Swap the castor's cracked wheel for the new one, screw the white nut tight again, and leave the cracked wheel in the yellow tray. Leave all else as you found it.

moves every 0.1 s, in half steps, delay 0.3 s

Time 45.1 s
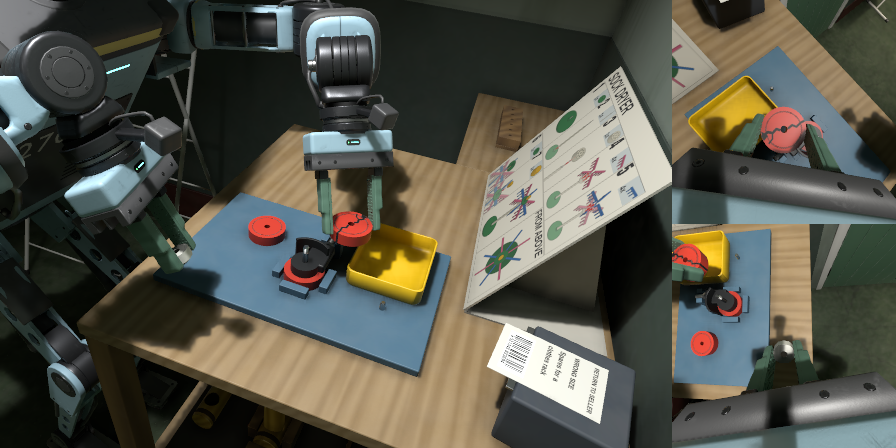C536 R463593353544589495486502401026e392564298 L514596378516586451405500469056e496559481

L544512514501464499500
L544512514499464499500
L541514514499466499500
L535512511500472500500
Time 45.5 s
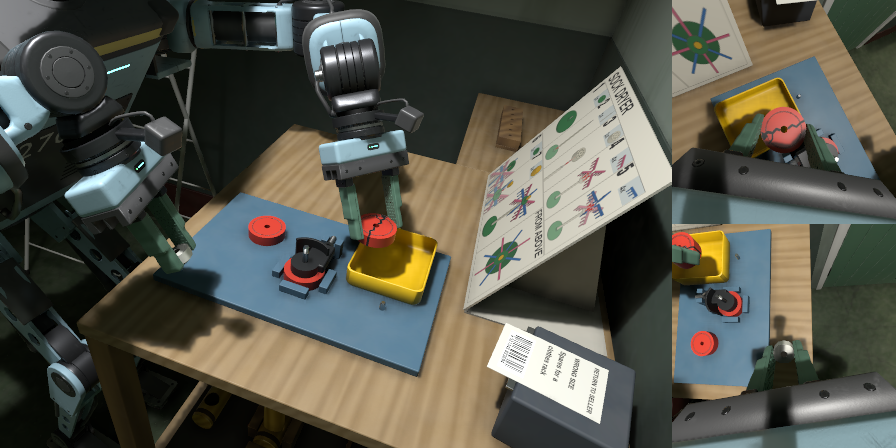C536 R463593353544589495486502401026e392564298 L522597380527586457415500447056e495558480

L520506506
L506502503500496500500
hold
hold
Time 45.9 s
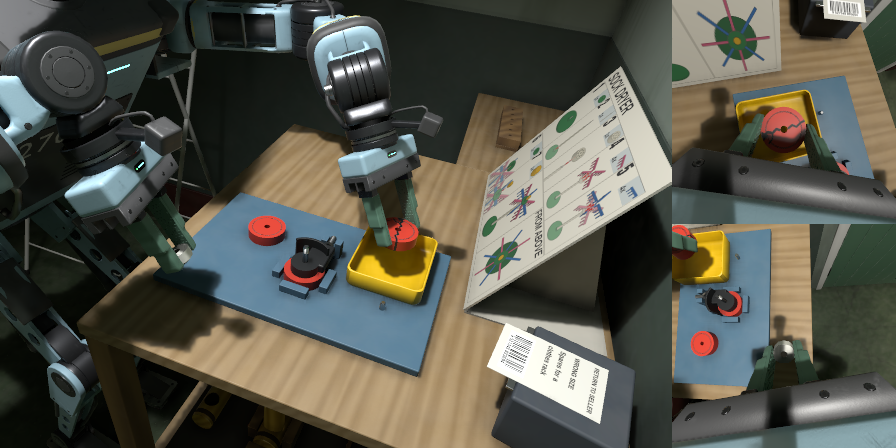C536 R463593353544589495486502401026e392564298 L532600383537586465432500427056e495559478

L500520497
L500542494
L500554497
L500550500e501518501
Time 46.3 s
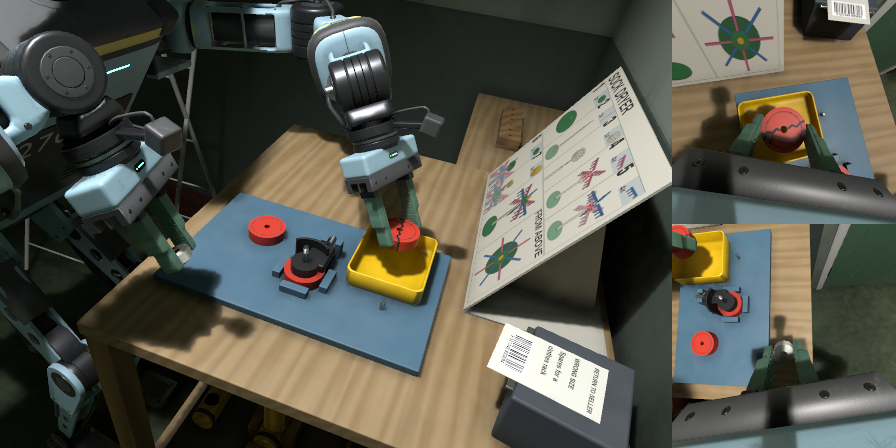C536 R463593353545589495486502401026e392564298 L532600383538586465432500427056e495559478

L500538500
L499524499
L499512499
hold
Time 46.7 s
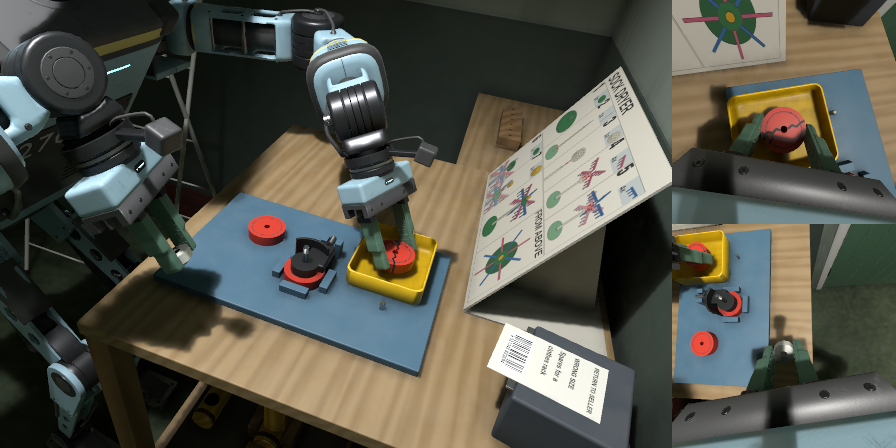C536 R463593353544589495486502401026e392564298 L532611382538586465432500427056e495563478

hold
L501502501500500500513
hold
hold
hold
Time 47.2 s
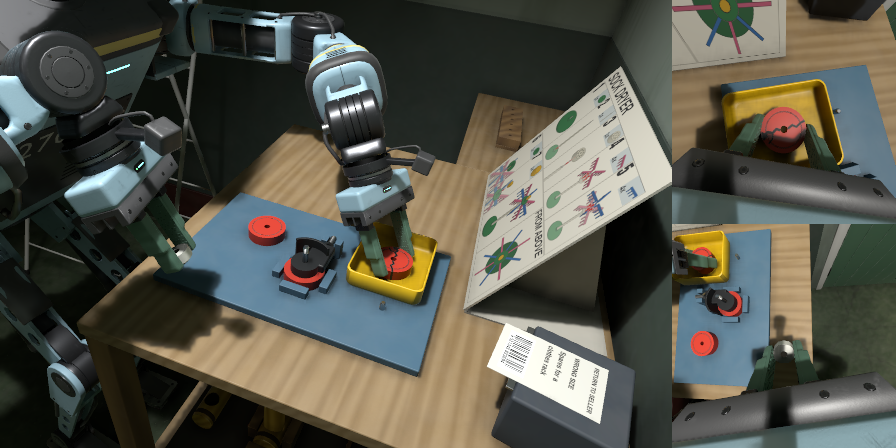C536 R463593353545589495486502401026e392564298 L532613382537586465432500427056e496564477

L500488500
L500468500
L493444501
L480424505501502501500
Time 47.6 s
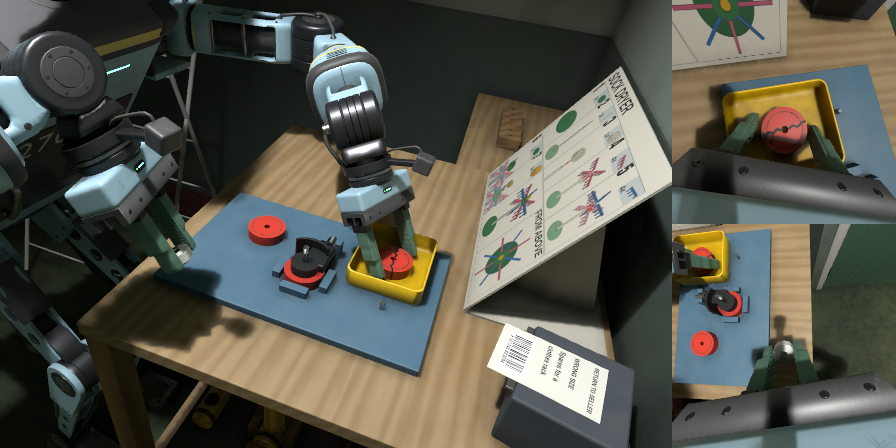C536 R463593353544589495486502401026e392564298 L532614382537586465432500427069e496565478

L453430514501504501504
L422458522500508500500
L402486530500510500503e503482541
L396498533501510501500e501484538
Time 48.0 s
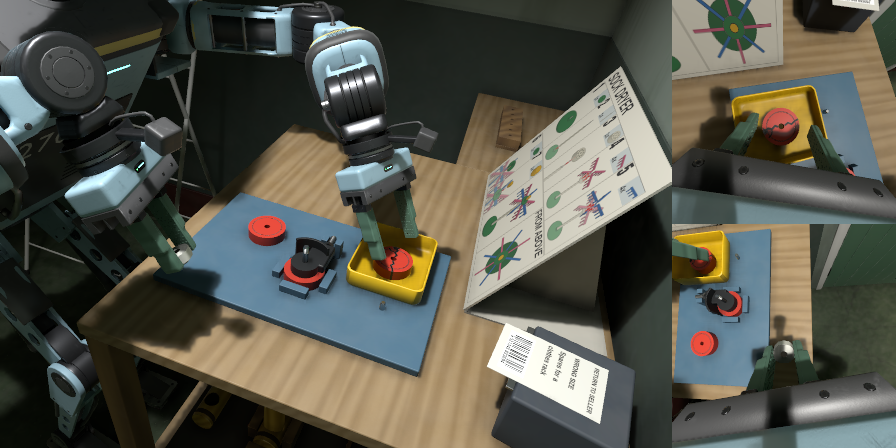C536 R463593353544589495486502401026e392564298 L530603383537586465431500427069e495559478

L395500532501510501500e499484531
L393502530501512501500
L399514530501512501505
L407534528503512503500
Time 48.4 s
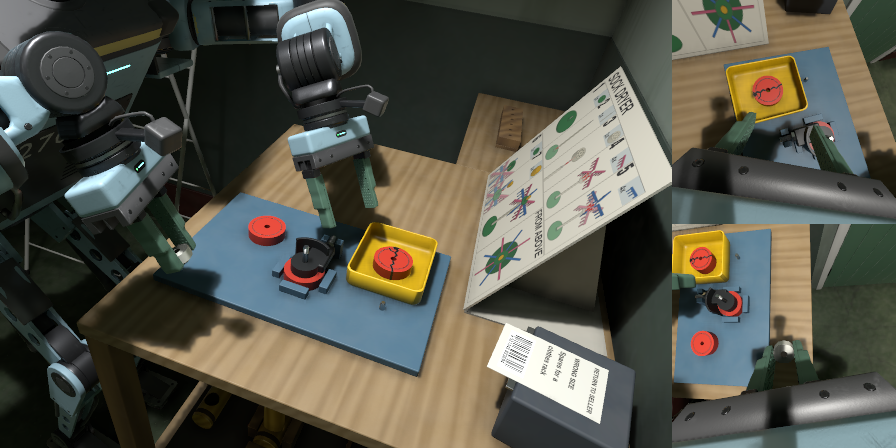C536 R463593353544589495486502401026e392564298 L511597389535586462427500432076e496555487

L429544521503510503500
L453542512500506503500
L476530507500504503500
L491514503
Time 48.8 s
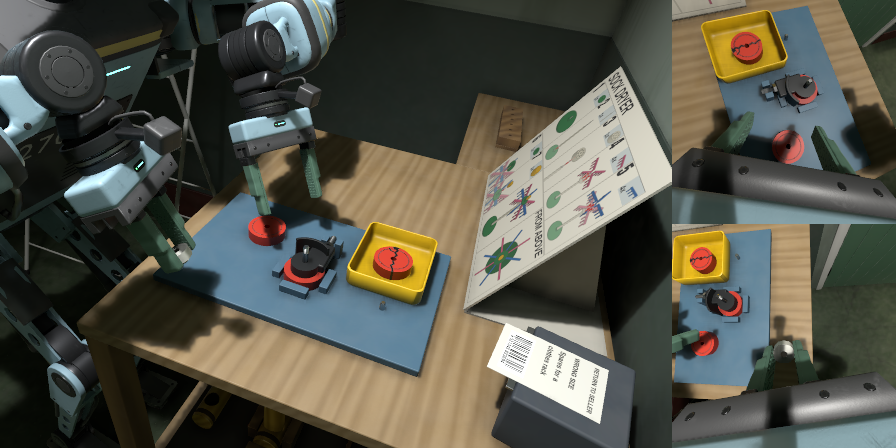C536 R463592353545589495486502401026e392565298 L490600395531586461421500438081e496554491

hold
hold
L499516499500500500494
L500532497500500500489e502514496
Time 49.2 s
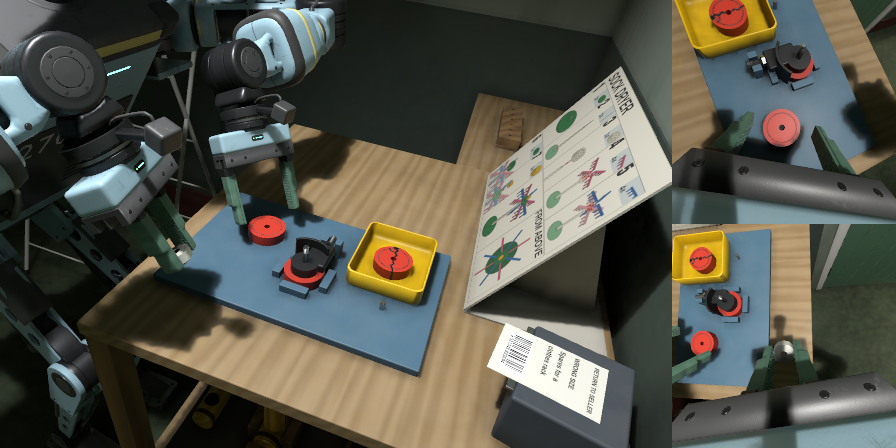C536 R463593353544589495486502401026e392565298 L483607397529587460419500441081e496558491

L500538497e502516496
L500532500e501514499
L500520500
L500508500
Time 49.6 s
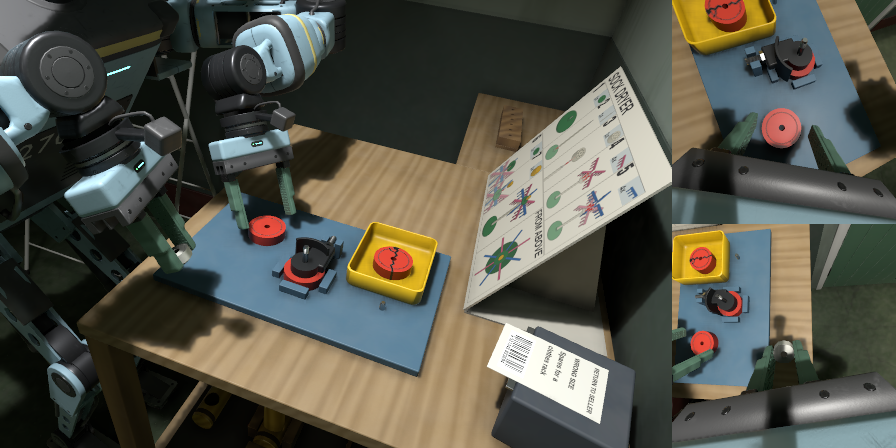C536 R463593353544589495486502401026e392565298 L483610397529587460419500441070e497559491

hold
L500500500500500500460
L500500500500500500460
L500500500500500500460
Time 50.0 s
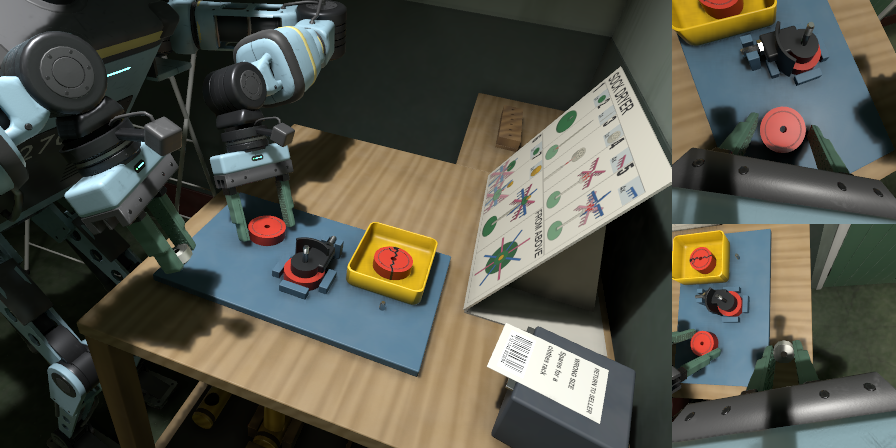C536 R463593353545589495486502401026e392565298 L483615396529587460419500441070e497561490

L500500500500500500460
L500500500500500500490
L500500500500500500490
L500500500500500500490
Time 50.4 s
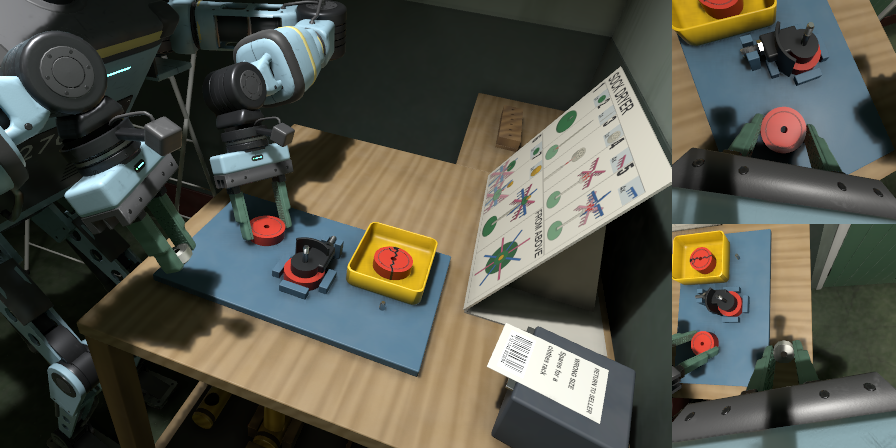C536 R463593353545589495486502401026e392565298 L483615396529587460419500441057e497561490

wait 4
L500482500
L500462500
L506448494500504500500
L510444488500510500500
L513450479500520500500
L515460475499530499500
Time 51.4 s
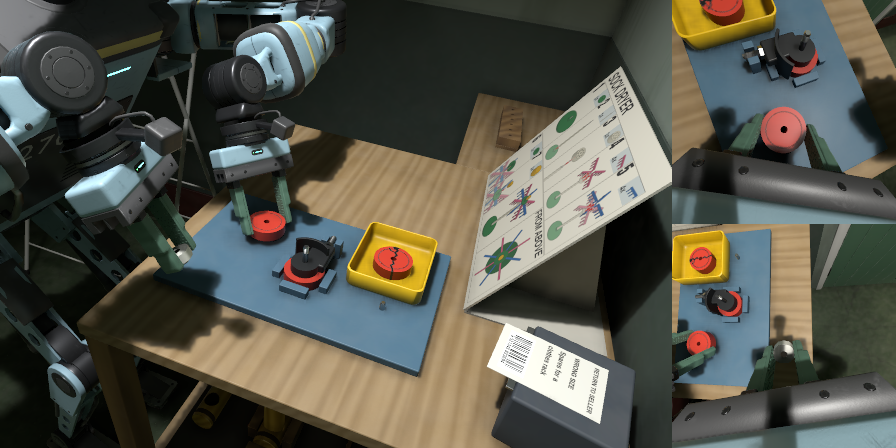C536 R463593353544589495486502401026e392565298 L483611396529587460419500441057e497560490

L518468472499534499500e498490504
L521474469500534500500
L521480467500534500500
L522486465500534500500
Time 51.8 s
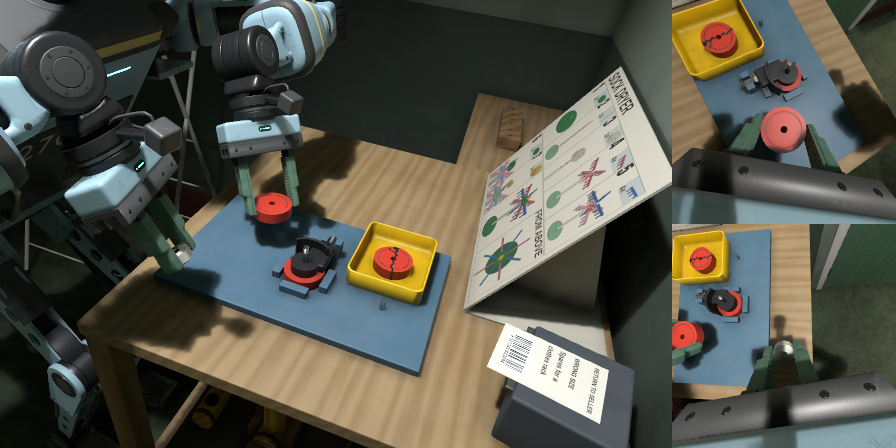C536 R463593353545589495486502401026e392565298 L486600393523587456412500453057e496556491

L525490462499534499500
L526494461499536499500
L528498460500536500500
L526500461500534500500
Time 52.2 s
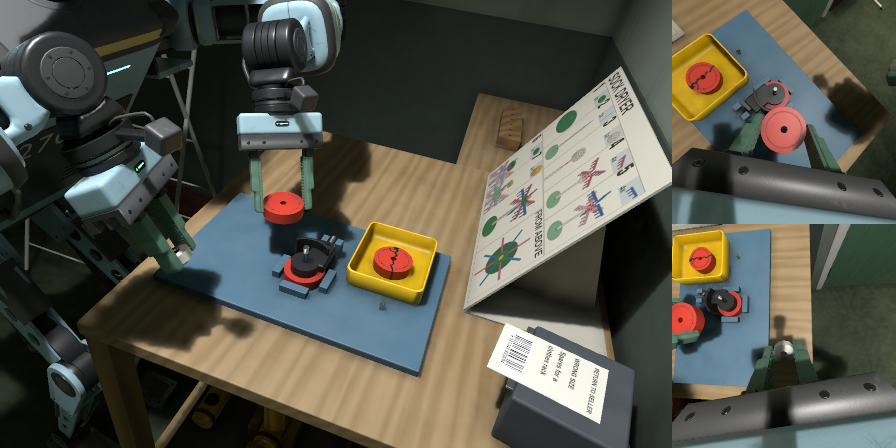C536 R463593353544589495486502401026e392564298 L490596386511587452403500477057e496556488

L522506468500528500500
L516512479499522499500
L509518489499512499500
L503520494
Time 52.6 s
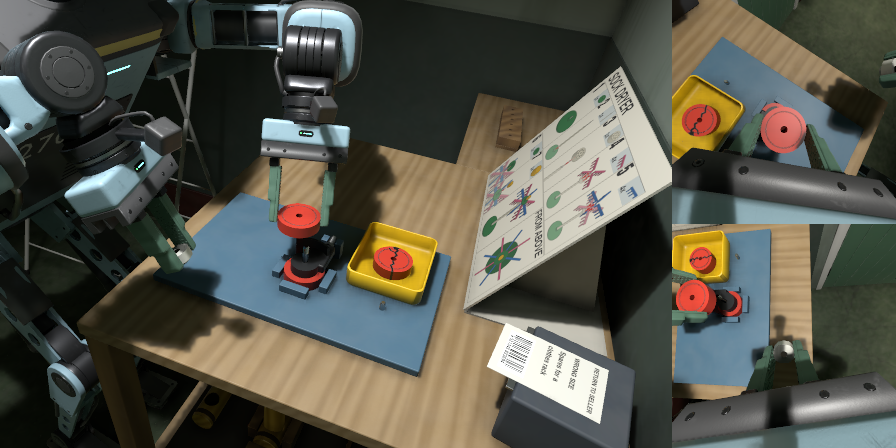C536 R463593353544589495486502401026e392564298 L496595377498587451400500503057e496559481

L500514497
L500506500
hold
hold
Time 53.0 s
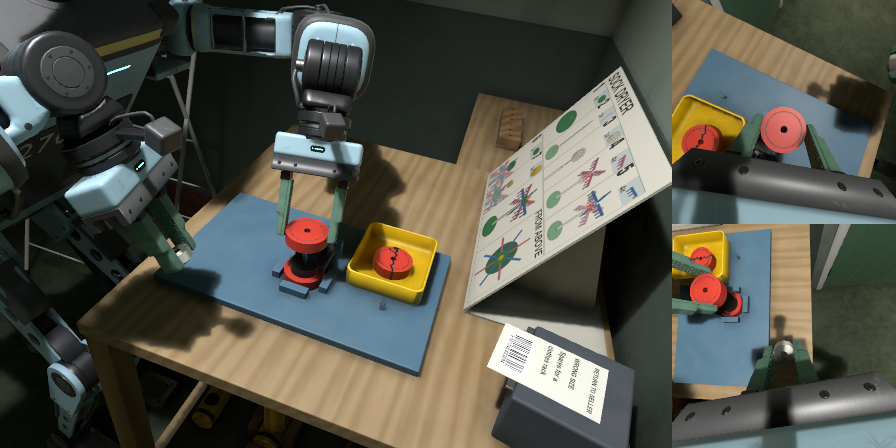C536 R463593353545589495486502401026e392564298 L498598374493587451401500513057e495562478

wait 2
L500500500
L501502499
L501506499
L500510497
L499512499
L500512500
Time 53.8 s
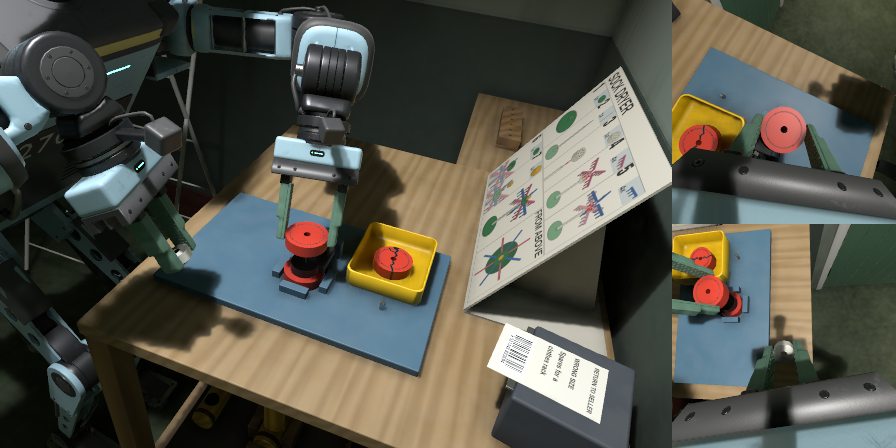C536 R463593353544589495486502401026e392564298 L498599374494587451401500513057e495563478

L500508500
hold
hold
hold
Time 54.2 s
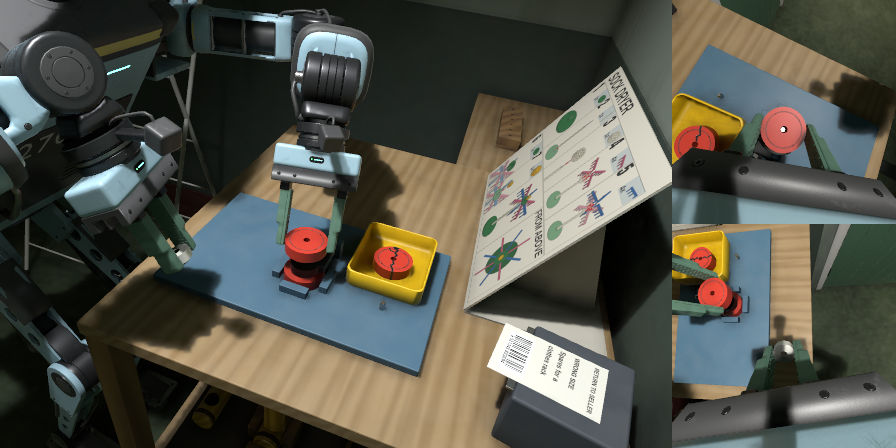C536 R463593353544589495486502401026e392564298 L498602373494587451401500513057e496564477

L500502500
hold
L501506501
L500508503
L499510501
L500510500
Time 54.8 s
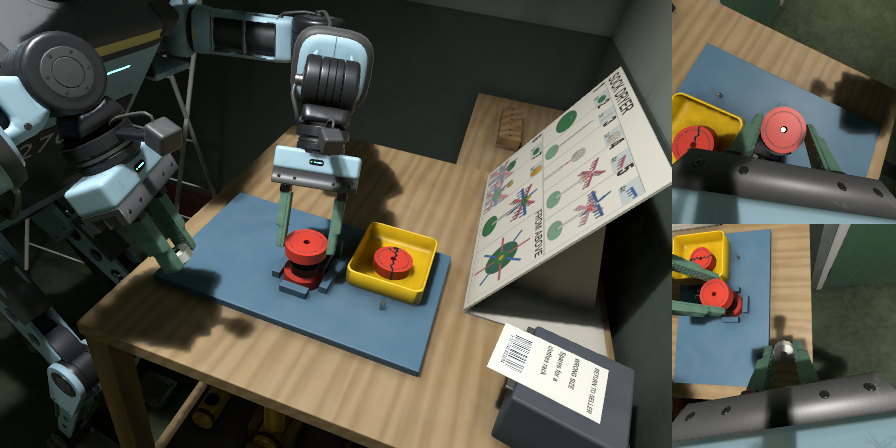C536 R463593353545589495486502401026e392564298 L498602373494587451401500513057e496564477

L500510500
L500508500
L500508500
L500508500
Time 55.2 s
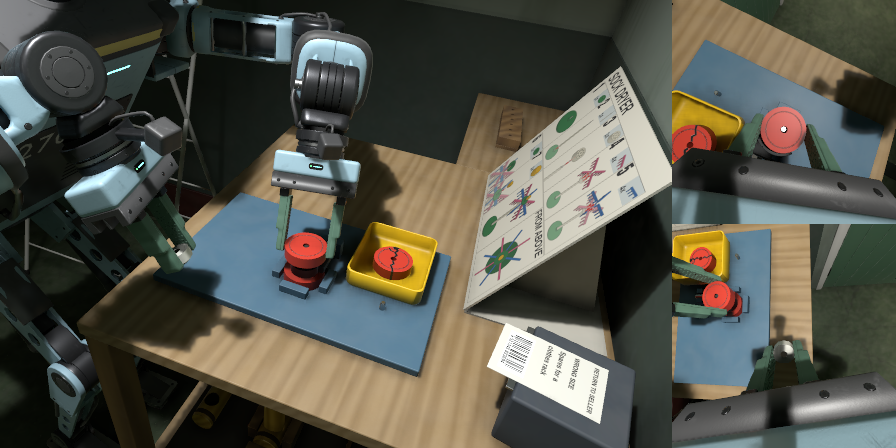C536 R463593353545589495486502401026e392564298 L498604374494587451401500513057e496565478

L500510500
L500508500
hold
L500502500
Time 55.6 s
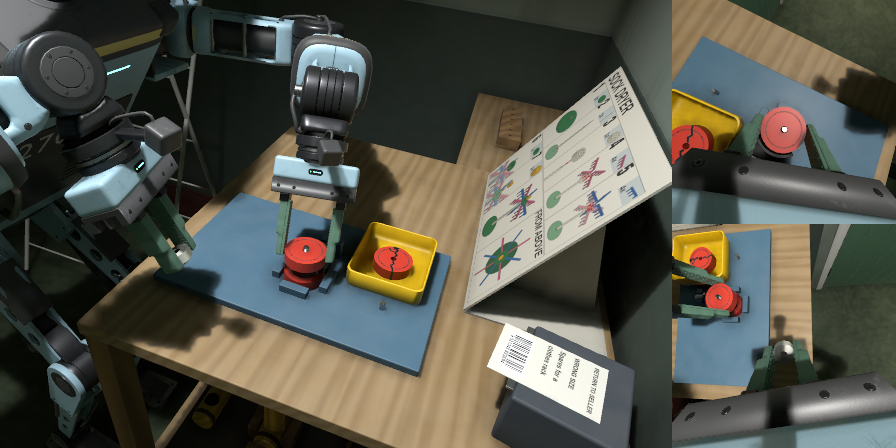C536 R463593353545589495486502401026e392564298 L498606374494587451401500513057e496566478

hold
hold
L500504500501500501517
hold
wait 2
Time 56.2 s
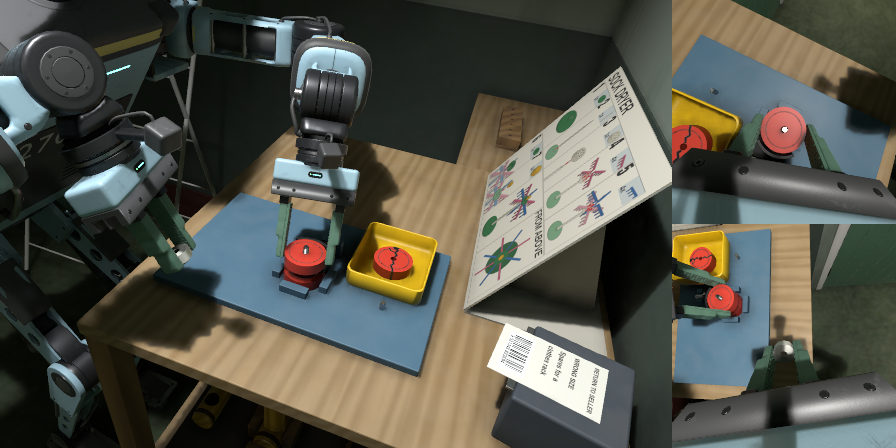C536 R463593353545589495486502401026e392564298 L498607374494587451401500513057e496567478

L500488500
L500470500
L505458511499494499500
L515454530500484500500e504468530
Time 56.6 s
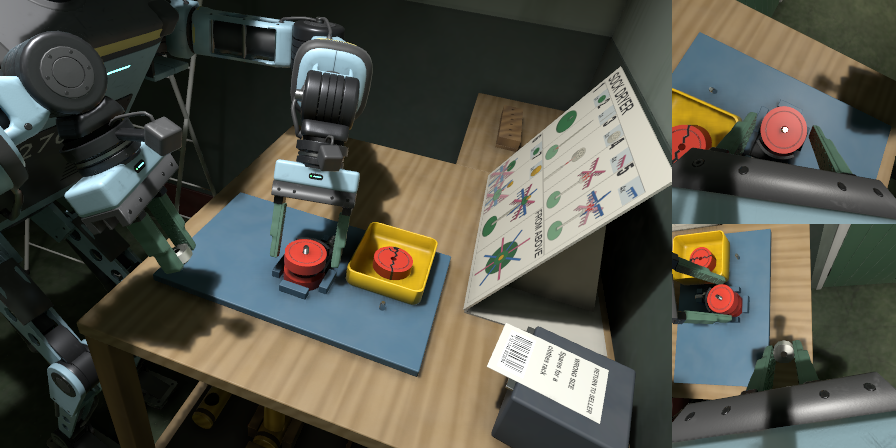C536 R463593353544589495486502401026e392564298 L498607374493587451401500513074e496567478

L524458551500476500503e504468551
L531466567500470500500e504474562
R508502506500498503500 L535472574500468500500e501478571
R524504516498494507500 L534478576501466501500e498480565
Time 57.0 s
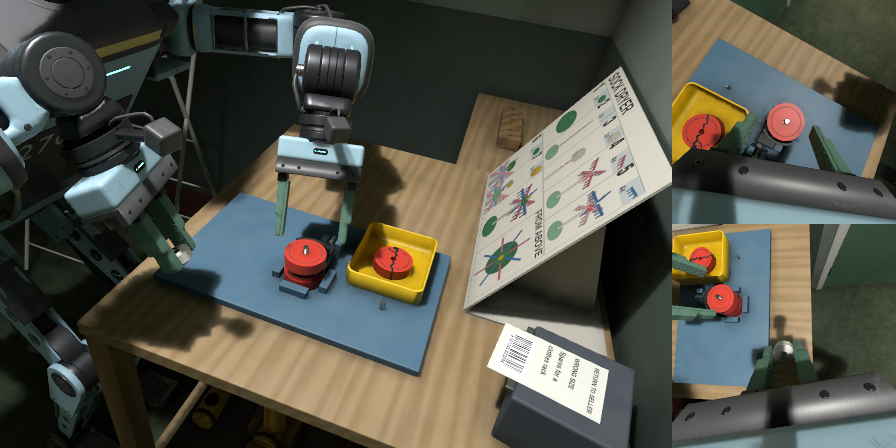C536 R463593353544589495486502401026e392565298 L500599378497587450400500505075e496563481

R543506528497488514500 L534474573500466500503
R558512541498482521500 L534480576503466500500
R570510547499480525500 L534476576503466500500
R572510550498478527500 L534478576501466501500
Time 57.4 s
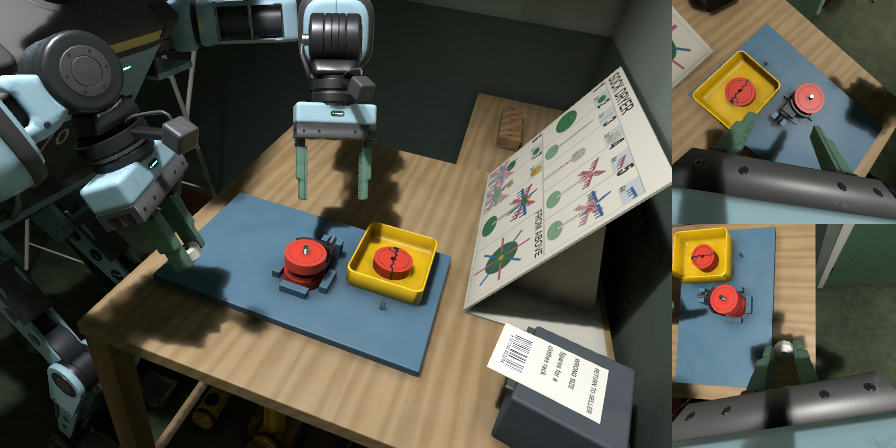C536 R465593354543590496488501401026e395564299 L507593392508587451401500484077e496557495

R574510551495478527500 L532478574500466500503
R574510551497478525500 L532478574500466500500
R568512545498480524500 L528480564500470500500e485486545
R557516537498484521500 L520486547503478500500e488486531
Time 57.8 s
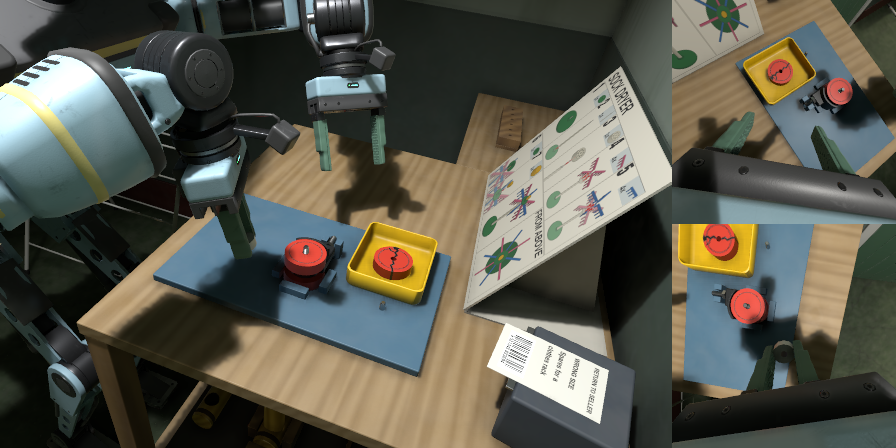C536 R481595365523597500505499400026e414563310 L515588410521587456410499457083e494555509

R543518528498486516500 L512492527503488500500
R527520516498490513500 L505498511
R515516507500494508500 L501500504500498500500
R506508503 L500500500
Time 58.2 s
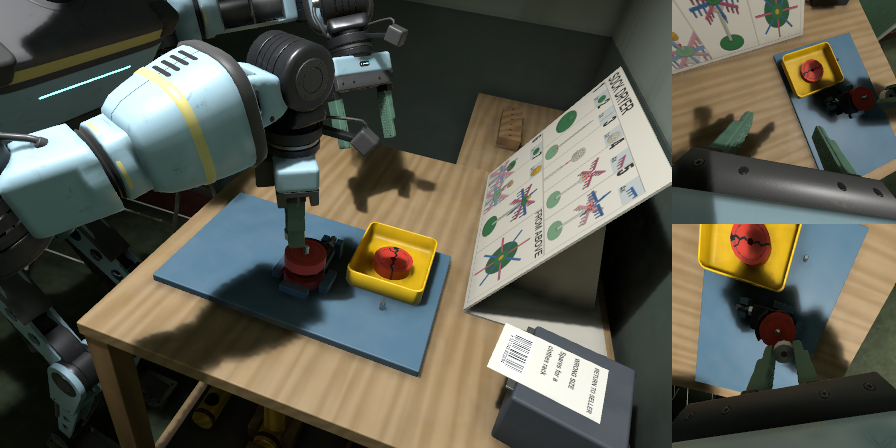C536 R495598375505600501519500402026e431561327 L520584422529587461420500440083e491552518

hold
hold
R500500500
hold
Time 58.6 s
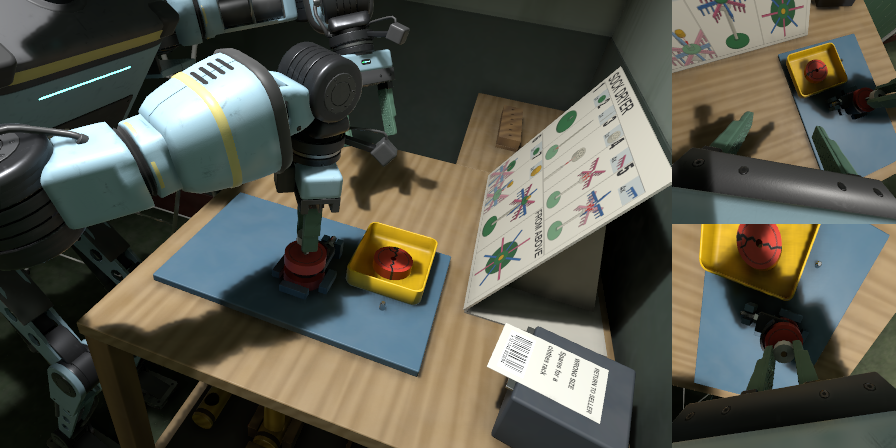C536 R498601376500600500523500403026e435562334 L521584423530587462421500439083e491552519

hold
R501500501
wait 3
R500502500
R497506500
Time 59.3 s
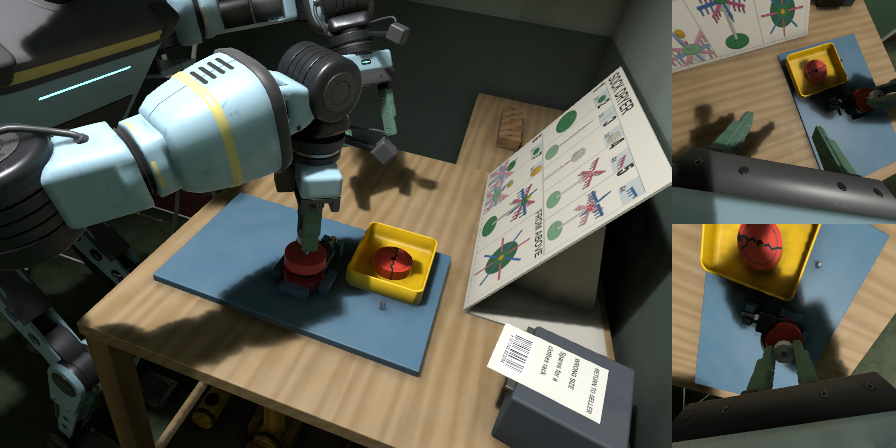C536 R498601376500600500523500403026e435562334 L521584423530587462421500439083e491552519

R497510500
R499512499
R501510499
R500510500
R500508500
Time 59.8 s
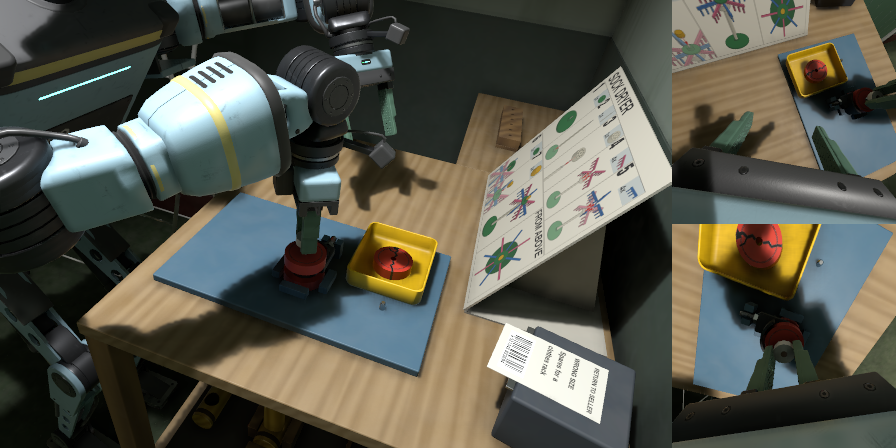C536 R498602376500600500523500403026e435563334 L521584423530587462421500439083e491552519

R500504500
hold
hold
R500504500500542500500
R500504500500588500500
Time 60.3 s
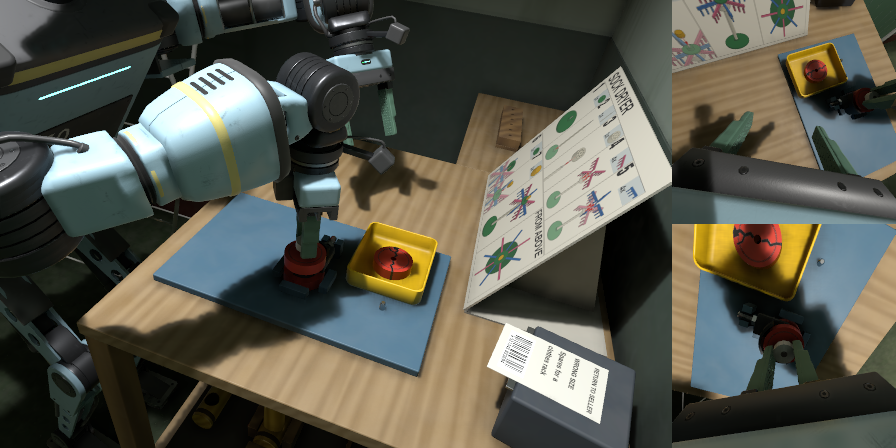C536 R498604376500600501523500403025e435564333 L521584423530587462421500439083e491552519

R500504500500606500500
R500504500500608500500
R500504500500608500500e501494501
R500504500500610500500
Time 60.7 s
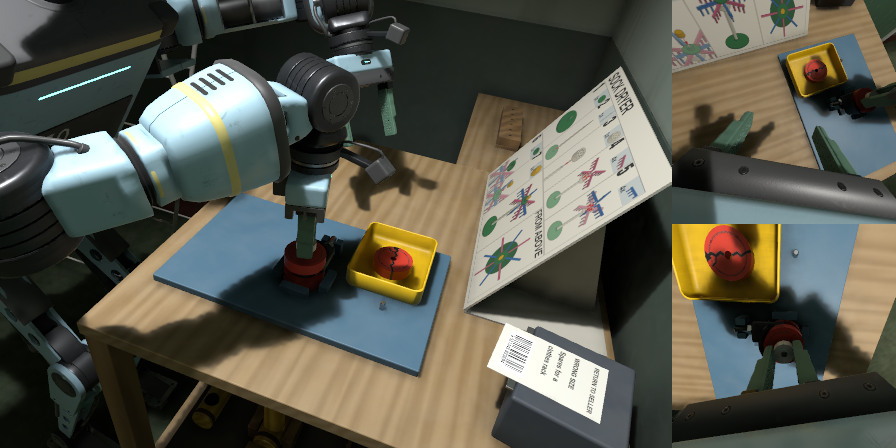C536 R498604376500600500483501401025e435564333 L521584423530587462421500439083e491552519

R500504500499610499500
R500504500500608500500
R500504500500608500500 L500500500
R500504500500608500500
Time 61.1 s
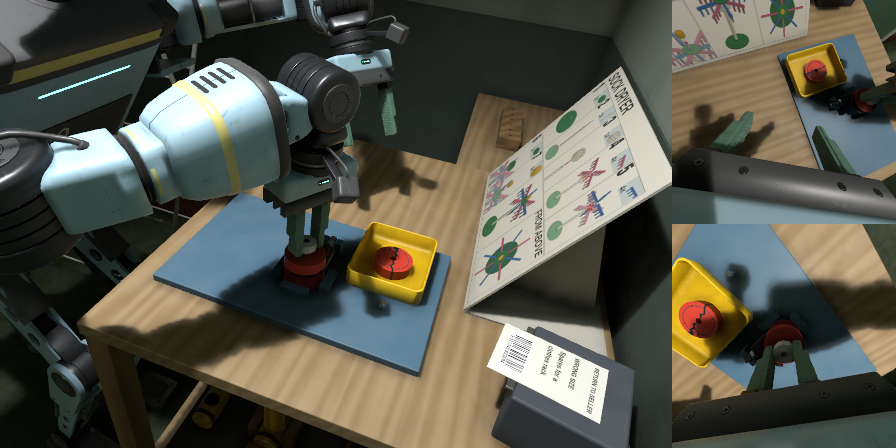C536 R498604376500600500417500444025e435563334 L521584423530587462421500439083e491552519

R500504500499608499500
R500504500499608499500
R500504500500608500500
R500504500500608500500
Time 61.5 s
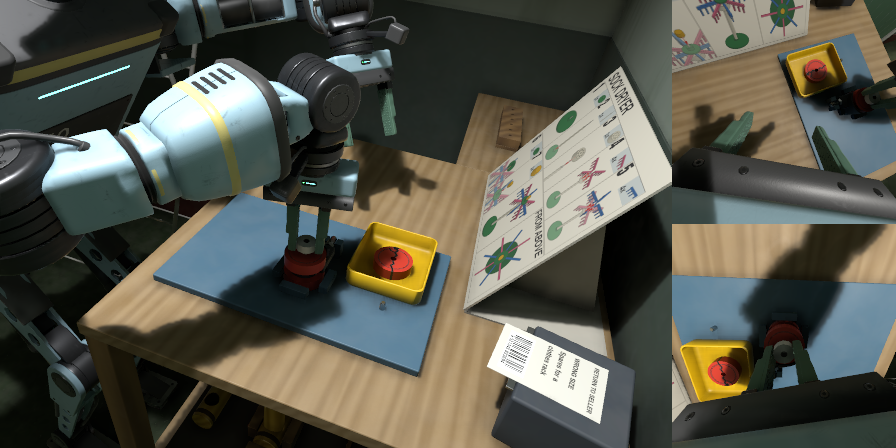C536 R498604376500600500402500519025e435563334 L520584423530587462421500439083e491552519

R500504500499610499500
R500504500499610499500
R500504500499608499500
R500504500500608500500
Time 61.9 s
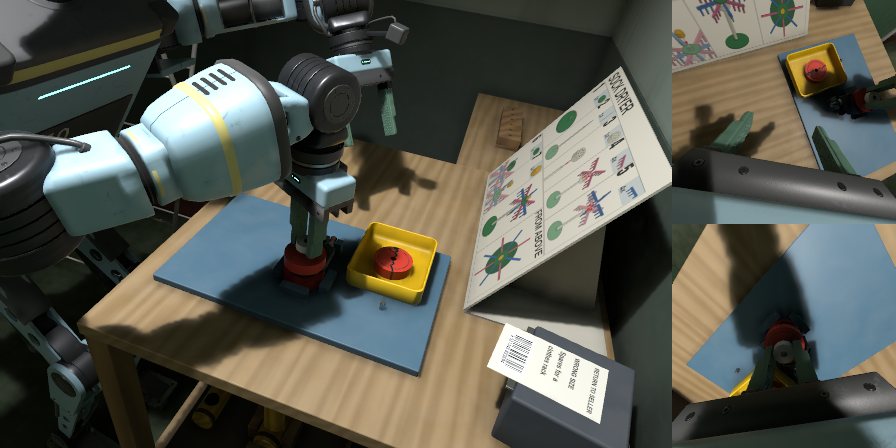C536 R498604376500600500445500583025e435564334 L521584423530587462421500439083e491552519

R500504500500608500500
R500504500499610499500
R500504500499608499500
R500504500499608499500
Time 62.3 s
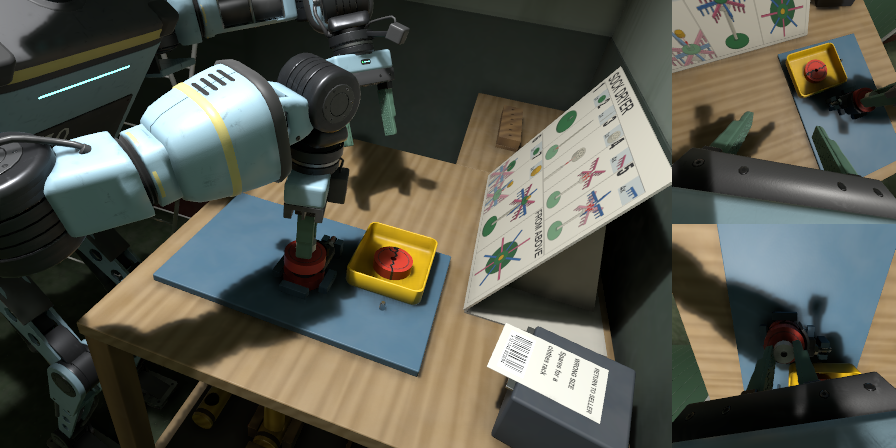C536 R498604376500600500521500598025e435564334 L521584423530587462421500439083e491552519

R500504500500608500500e500496500
R500504500500608500500
R500504500500610500500
R500504500499608499500
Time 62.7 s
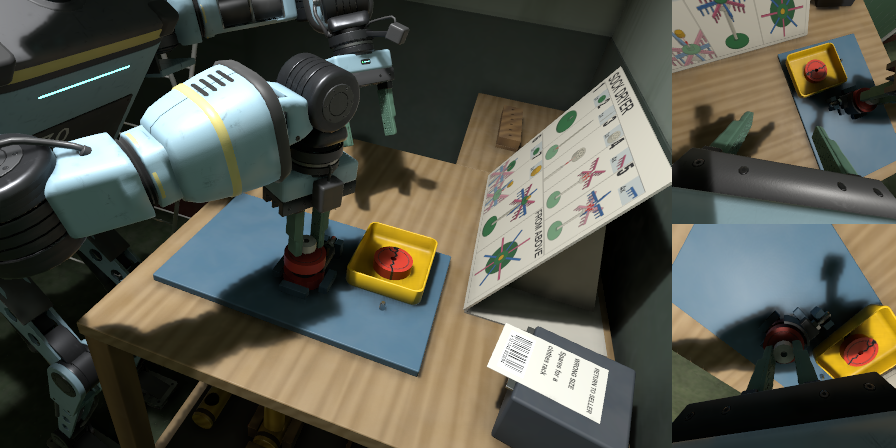C536 R498604376500600500585500553025e435564334 L520584423530587462421500439083e491552519

R500504500499608499500
R500504500500602500500
R500504500500566500500
hold
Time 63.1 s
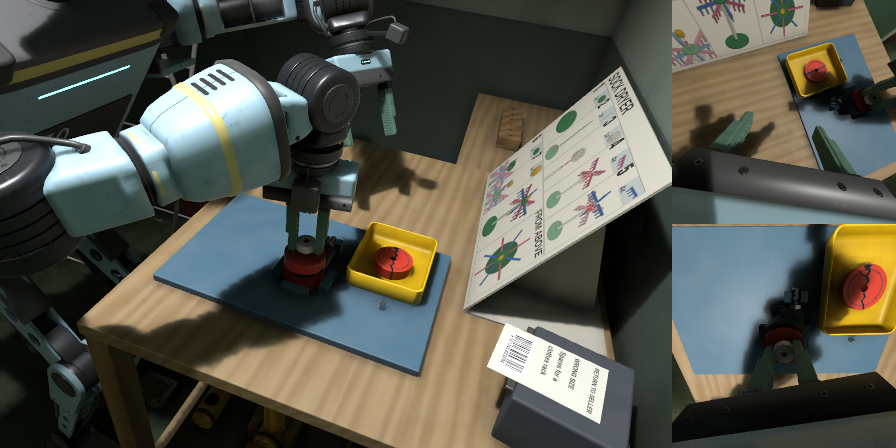C536 R498604376500600500597500477025e435564334 L520584423530587462421500439083e491552519

hold
hold
R500504500500502500510
hold
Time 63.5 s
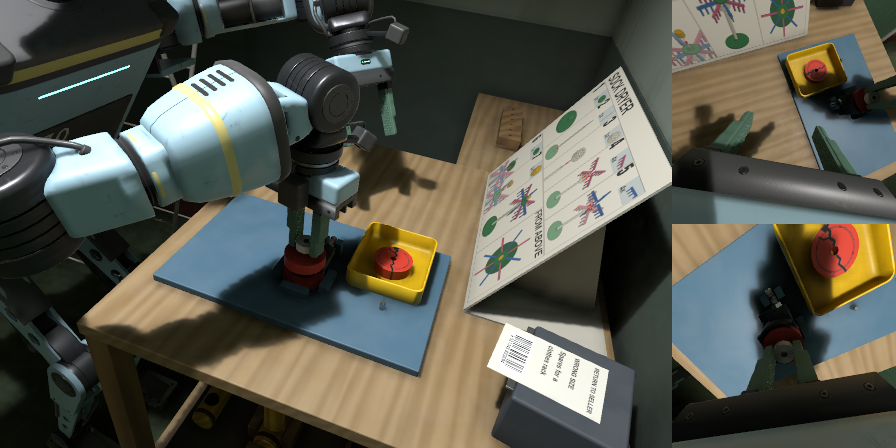C536 R498604376500600500581500442025e435564334 L520584423530587462421500439083e491552519

R500504500
hold
R500500500500476500500
R500500500500432500500
R500500500500402500500
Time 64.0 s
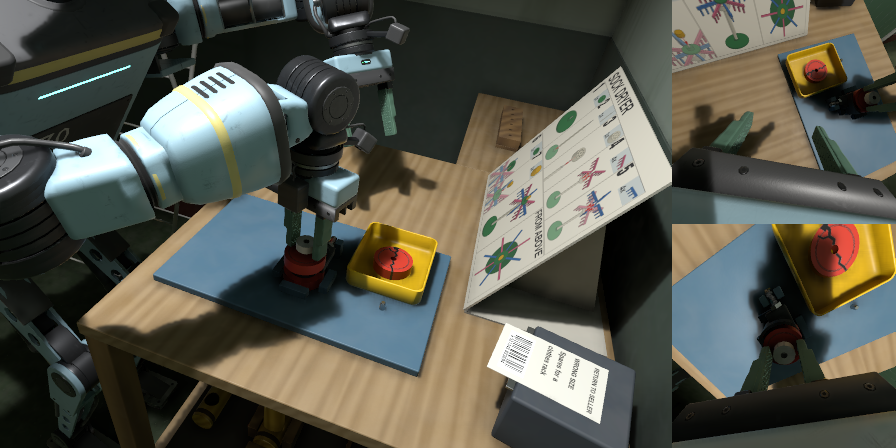C536 R498605376500600500581500441035e435564334 L521584423530587462421500439083e491552519

R500498500499392501500
R500498500499392501500
R500500500500392500500
R500500500500392500500
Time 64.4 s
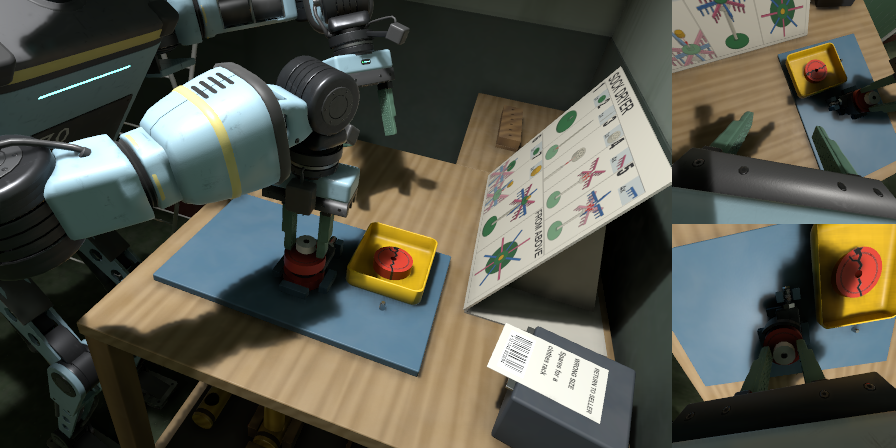C536 R498605376500600500598500480035e435564333 L521584423530587462421500439083e491552519

R500500500499392501500
R500500500499392501500
R500500500500392500500
R500500500501390501500
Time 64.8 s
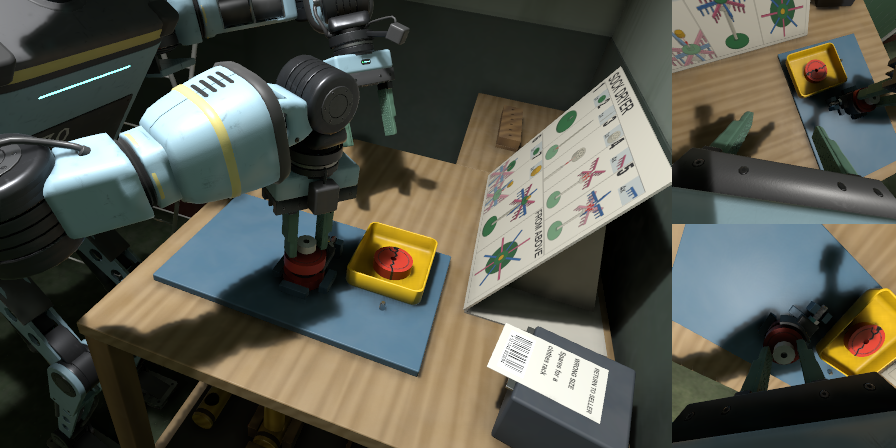C536 R498604376500600500583500556035e435564333 L521584423530587462421500439083e491552519

R500498500499392501500
R500500500499392501500
R500500500500392500500
R500500500501392501500
